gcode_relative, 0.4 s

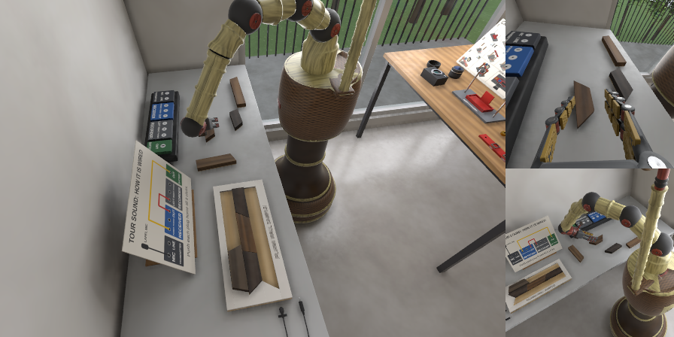R 573 122 94, -18 -75 -63, -98 10 17, 64. Base. Camera 528 1132 960, -11 -63 -77, -99 16 0

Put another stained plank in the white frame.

G91 G1 X3.1 Y-30.7 Z-18.2 A-0.9 B0.1 C8.1 S63.8
